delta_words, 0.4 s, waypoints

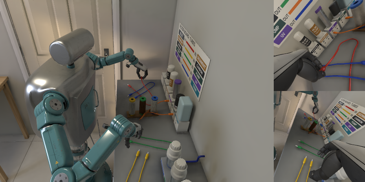R 6 743 627, 0 100 -1, 55 1 83, 58, tips 15 10 124, 21 83 125, 4 83 125. L 65 813 1327, 0 100 7, -100 -1 4, 8, tips 15 -36 124, 20 -60 125, 5 -59 125. Base. Camera 928, 2 58 81, 100 -3 0

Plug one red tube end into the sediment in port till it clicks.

R open 1t500500500i500500500m500500500 L right 38 down 10 near 34 tipaway 1 cw 28 close 8t504463480i500525488m500514493 B500500500
